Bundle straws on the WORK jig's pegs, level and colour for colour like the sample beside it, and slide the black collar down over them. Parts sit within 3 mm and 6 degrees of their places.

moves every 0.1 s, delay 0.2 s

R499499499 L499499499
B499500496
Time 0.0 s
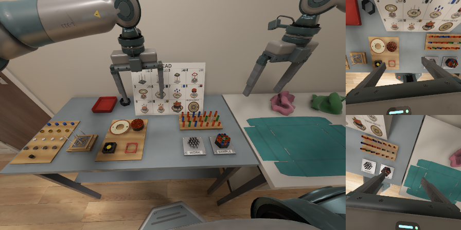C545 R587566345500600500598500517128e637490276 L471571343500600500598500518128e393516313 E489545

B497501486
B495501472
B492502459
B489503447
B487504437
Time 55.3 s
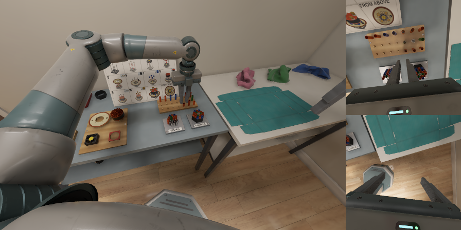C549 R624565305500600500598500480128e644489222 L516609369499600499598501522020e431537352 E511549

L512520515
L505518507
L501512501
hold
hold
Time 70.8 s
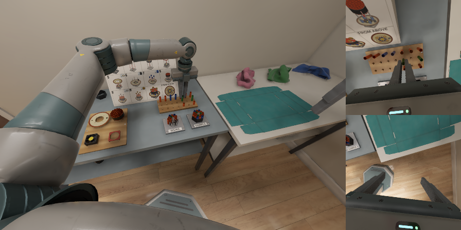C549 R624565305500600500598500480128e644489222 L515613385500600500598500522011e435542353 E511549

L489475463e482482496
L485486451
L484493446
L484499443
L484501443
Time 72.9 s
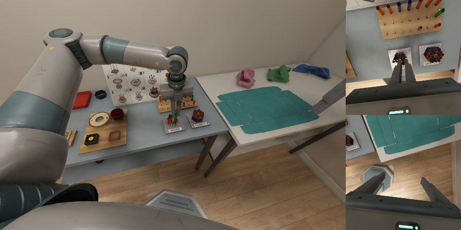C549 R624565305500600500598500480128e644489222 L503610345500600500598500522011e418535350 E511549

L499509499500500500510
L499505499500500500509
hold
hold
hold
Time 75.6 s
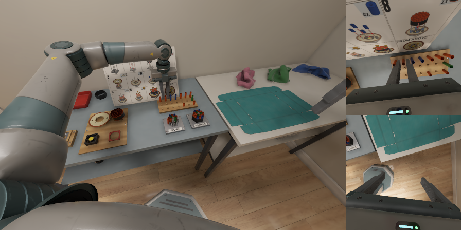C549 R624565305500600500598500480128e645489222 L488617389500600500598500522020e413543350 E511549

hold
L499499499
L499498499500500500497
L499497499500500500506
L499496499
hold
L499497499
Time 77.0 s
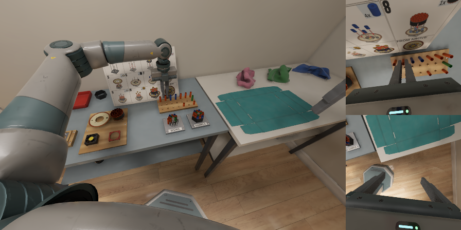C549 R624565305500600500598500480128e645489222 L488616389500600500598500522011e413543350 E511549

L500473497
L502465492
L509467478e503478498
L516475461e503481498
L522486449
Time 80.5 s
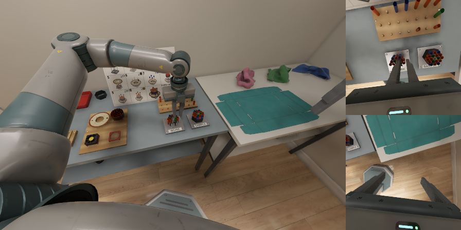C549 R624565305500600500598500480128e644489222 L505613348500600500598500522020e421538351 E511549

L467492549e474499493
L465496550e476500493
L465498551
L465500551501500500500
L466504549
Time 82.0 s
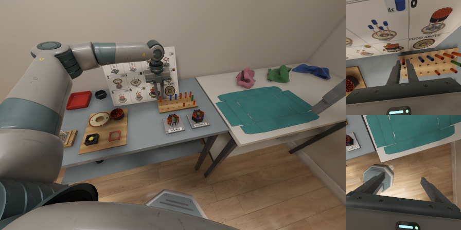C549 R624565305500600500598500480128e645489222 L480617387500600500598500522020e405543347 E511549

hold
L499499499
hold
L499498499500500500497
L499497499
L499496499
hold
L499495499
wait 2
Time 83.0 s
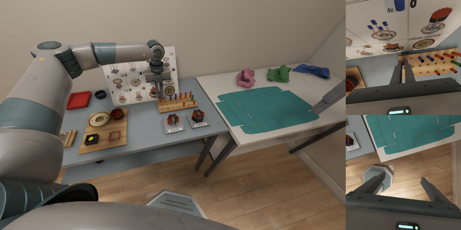C549 R624565305500600500598500480128e645489222 L480616387500600500598500522009e405543347 E511549

hold
L499496499
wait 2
L499496499
hold
L499499499500500500505
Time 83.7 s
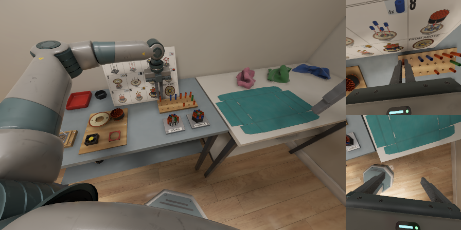C549 R624565305500600500598500480128e645489222 L480615387500600500598500522010e405542347 E511549

hold
hold
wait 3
L499494500
L499487499
L500475497
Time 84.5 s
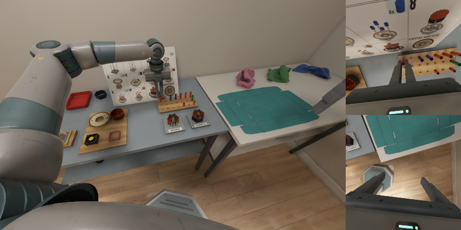C549 R624565305500600500598500480128e645489222 L480615387500600500598500522011e405542347 E511549

L502467491
L508468476e499481497
L513474459e499482497
L518485445e500487498
L520493439e501492499
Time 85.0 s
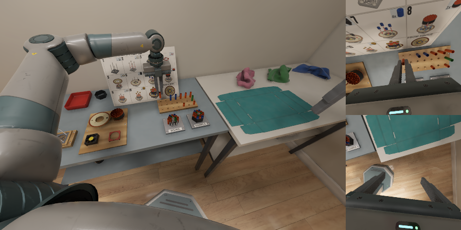C549 R624565305500600500598500480128e645489222 L481606384500600500598500522011e405537347 E511549

L521499437e506494501
L521502437
L521504438
L520506441
L516508453
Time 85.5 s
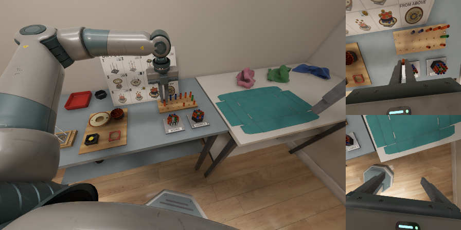C549 R624565305500600500598500480128e645489222 L490602357500600501598500522011e407532347 E511549

L510509466
L505507481
hold
hold
hold
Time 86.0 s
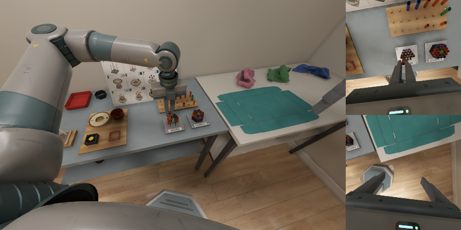C549 R624565305500600500598500480128e644489223 L496605341500600500598500522011e411532348 E511549

hold
L499504499
L499509500
L499513500
L499514501
L499514501
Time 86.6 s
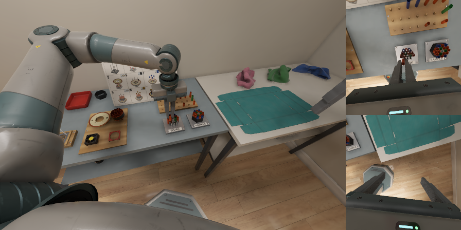C549 R624565305500600500598500480128e644489222 L496607341500600500598500522011e412533348 E511549

L498513500
L498511500e500506501
L499509499500500500510e500503501
L499506499500500500509
hold
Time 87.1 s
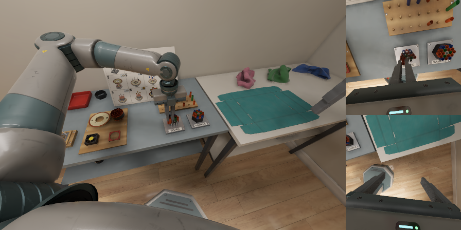C549 R624565305500600500598500480128e645489222 L496613341500600500598500522011e412537349 E511549

hold
hold
hold
L501493503
L505486508
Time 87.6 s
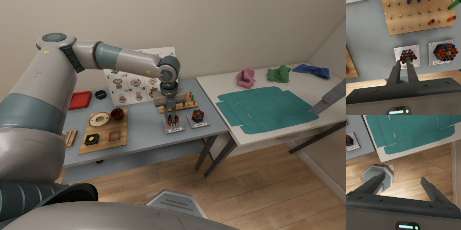C549 R624565305500600500598500480128e645489222 L496615341500600500598500522020e412538349 E511549

L514483520
L523484532
L530488543
L533492548
L535495550
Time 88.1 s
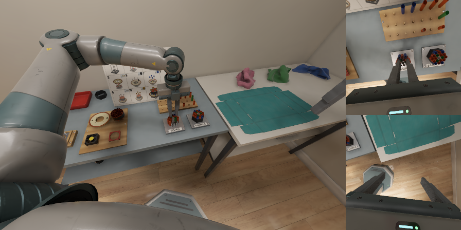C549 R624565305500600500598500480128e645489223 L501610349500600499598501522020e416536350 E511549

L535497550e542502506
L535498550e544504505
L534499550e544503503
L534501550
L533505549
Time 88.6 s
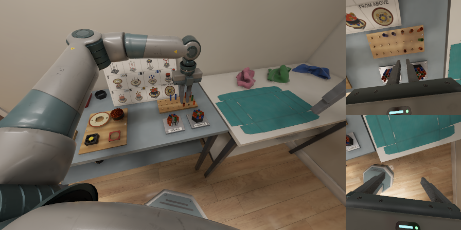C549 R624565305500600500598500480128e644489222 L517608370499600499598501522020e432536352 E511549

L528512541
L521518531
L512520518
L505518508502500499500
L500511502
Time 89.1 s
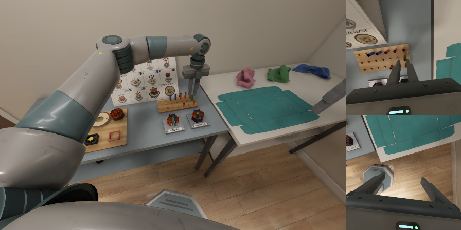C549 R624565305500600500598500480128e644489222 L529613388499600498598501522020e451540352 E511549

hold
hold
L499500499
hold
hold
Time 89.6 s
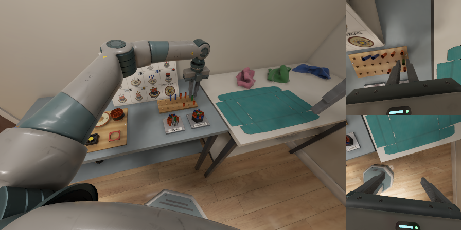C549 R624565305500600500598500480128e644489222 L530616389500600500598500522020e453543353 E511549

hold
L499499499500500500488
hold
hold
hold
L499498499
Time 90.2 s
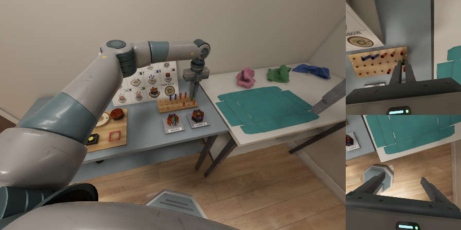C549 R624565305500600500598500480128e644489222 L530617389500600500598500522010e453543353 E511549

L499497499
L499496499
L499495499
hold
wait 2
L499499500500500500497
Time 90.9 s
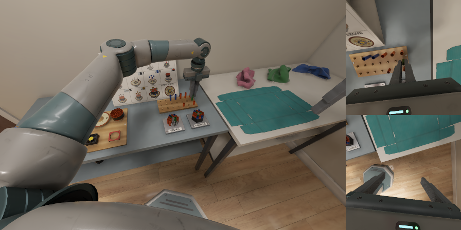C549 R624565305500600500598500480128e644489222 L531616389500600500598500522010e453543353 E511549

hold
hold
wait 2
L498492499
L498484498
L497473497
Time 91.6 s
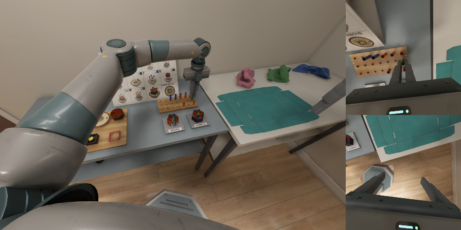C549 R624565305500600500598500480128e644489222 L531615389500600500598500522011e453543352 E511549

L495466492
L487467479
L477475464
L469486453
L465493448
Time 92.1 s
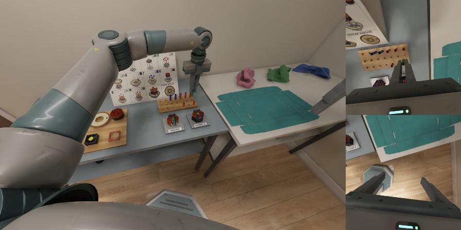C549 R623565305500600500598500480128e644489222 L528604385500600501598500522011e450537352 E511549

L464498446e456493497
L465500446
L465501445
L465502446
L466504447
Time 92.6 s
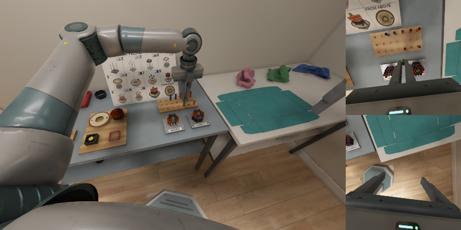C549 R624565305500600500598500480128e644489222 L514602364500600501598500522011e431532352 E511549

L468506451
L474508460
L481509472e485502497
L489507484
hold
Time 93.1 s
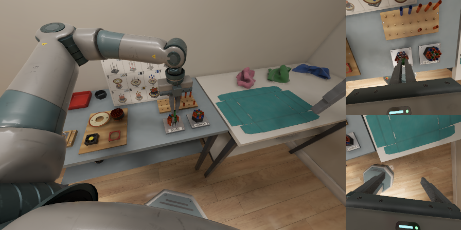C549 R624565305500600500598500480128e645489222 L501604344500600501598500522011e417532349 E511549

hold
hold
hold
L499504499
L500508499
L499513499
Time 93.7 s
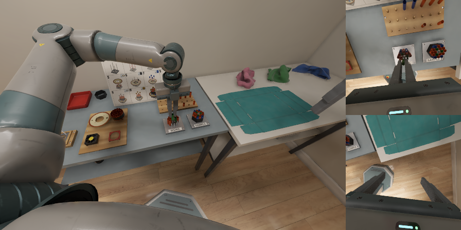C549 R624565305500600500598500480128e645489222 L499606342500600500598500522011e415532349 E511549

L499514500
L498514500
L498513500
L498511500
L499509499500500500510
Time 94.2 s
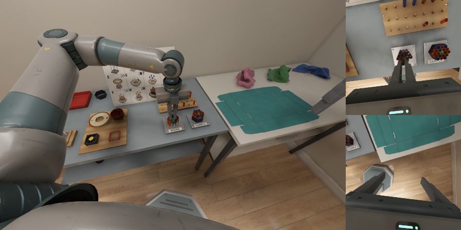C549 R624565305500600500598500480128e644489222 L499611342500600500598500522011e415535350 E511549

L499506499500500500509
hold
hold
hold
hold
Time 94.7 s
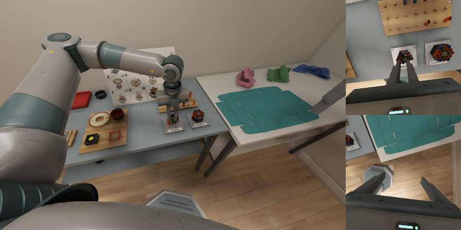C549 R624565305500600500598500480128e644489222 L499615342500600500598500522020e415538350 E511549

hold
hold
L500493503
L502487510
L506483526
L510484543
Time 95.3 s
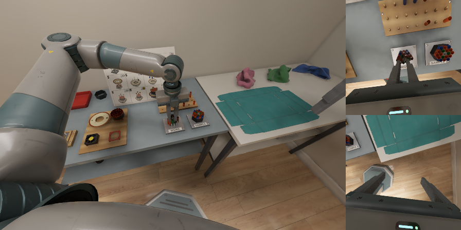C549 R624565305500600500598500480128e645489222 L499614342500600500598500522020e415538350 E511549

L513488557e515497503
L515492563e519499504
L515495566
L515497566
L515500567
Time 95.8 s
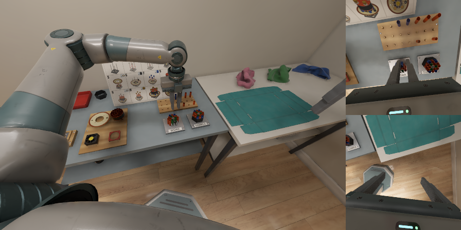C549 R624565305500600500598500480128e644489222 L504609360500600499598501522020e420536351 E511549

L514503565
L513511555
L509518542
L505522525
L501519512
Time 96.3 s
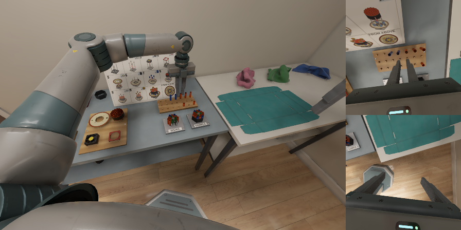C549 R624565305500600500598500480128e644489222 L511609388500600499598501522020e433539353 E511549

L500512503
hold
hold
hold
L499499499500500499488
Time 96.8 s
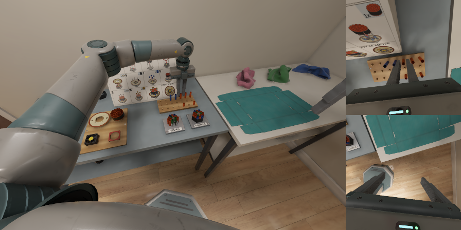C549 R624565305500600500598500480128e644489222 L513617394500600500598500522020e438544353 E511549

hold
hold
L499499499
hold
L499498499
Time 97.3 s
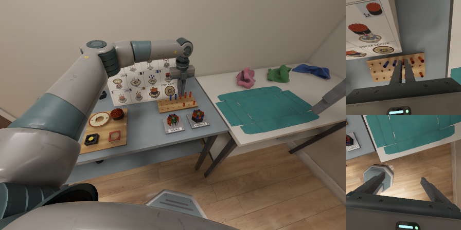C549 R624565305500600500598500480128e644489222 L513617394500600500598500522010e437544353 E511549

hold
L499496500
L499496500500500500497
hold
hold
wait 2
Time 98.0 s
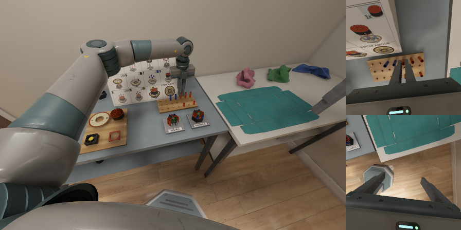C549 R624565305500600500598500480128e644489222 L513616394500600500598500522011e438543353 E511549

hold
L498492499
L498484498
L498472496
L498466491
L494468473e488478497
L490475454
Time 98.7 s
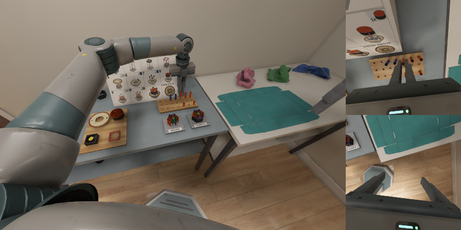C549 R624565305500600500598500480128e644489222 L512611394500600500598500522011e437541353 E511549

L487486438
L486494431
L486499429
L486502429
L486504430
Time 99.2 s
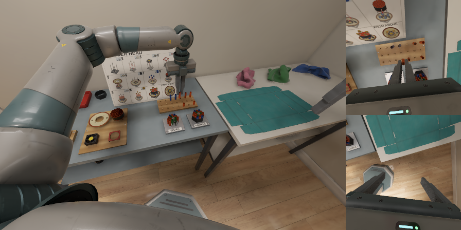C549 R624565305500600500598500480128e644489222 L509602376501600501598499521011e427533351 E511549

L487506433e485495496
L489508445e491499498
L492509459e496500499
L495508477e499503500
Le501502500
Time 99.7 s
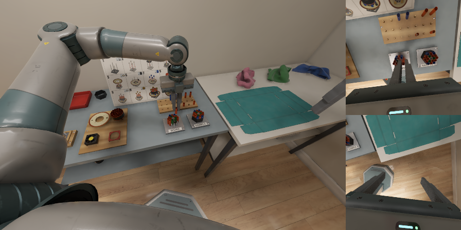C549 R624565305500600500598500480128e645489222 L503604348500600501598499521011e418531350 E511549

hold
L499499498
hold
L499500499
L499503500
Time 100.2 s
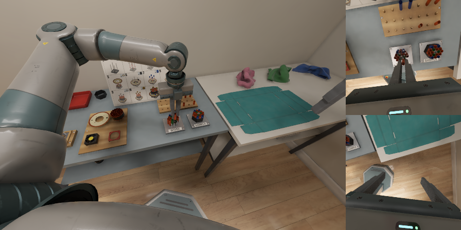C549 R624565305500600500598500480128e644489222 L502606342500600500598500522011e418531349 E511549

L499508500
L499512500
L499514500
L498514500
L498513500
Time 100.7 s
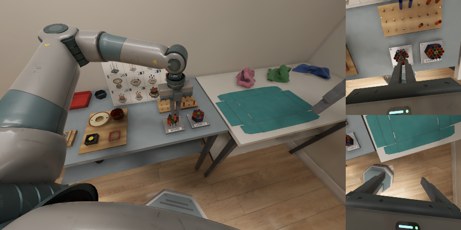C549 R624565305500600500598500480128e644489222 L502608342500600500598500522011e418533350 E511549

L498511499
L499509499501500500510
L499505499501500500509
hold
L499500499
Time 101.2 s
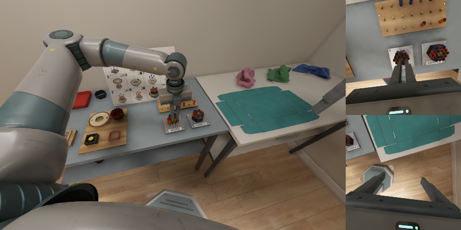C549 R624565305500600500598500480128e644489222 L502614343500600500598500522022e418536350 E511549

hold
hold
L500493503
L502487509
L507483523
L512484537
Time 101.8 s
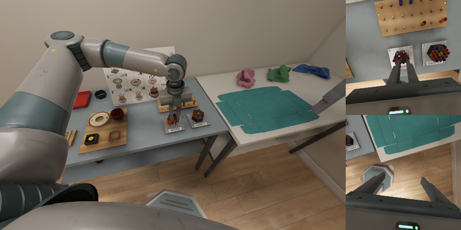C549 R624565305500600500598500480128e644489222 L502614343500600500598500522020e418537350 E511549

L516488548
L517492553
L517496555
L518498556e529504505
L517499557e531502504
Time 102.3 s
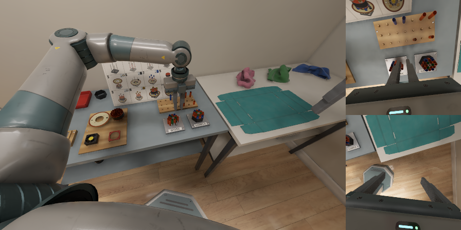C549 R624565305500600500598500480128e644489222 L507608358500600500598500522020e423535351 E511549

L518500557e535504504
L518502556
L517505554
L514511545
L510517534
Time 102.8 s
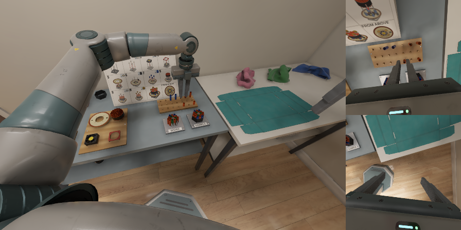C549 R624565305500600500598500480128e644489222 L516608382500600499598500522020e436537353 E511549

L505520519
L502518509
L500512501
hold
hold
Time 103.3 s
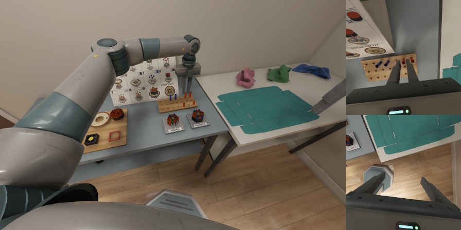C549 R624565305500600500598500480128e644489222 L520616396500600500598500522020e446544353 E511549

hold
L499499500500500500488
hold
hold
hold
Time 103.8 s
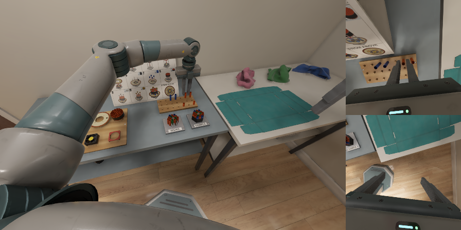C549 R624565305500600500598500480128e644489222 L520617396500600500598500522020e446544353 E511549

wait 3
L499498499
L499497499
L499496499
L499495499
hold
hold
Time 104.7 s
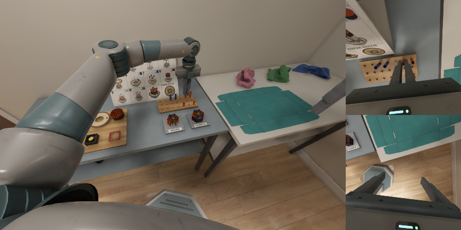C549 R624565305500600500598500480128e644489222 L520617396500600500598500522010e446544353 E511549

hold
hold
hold
hold
L499497499
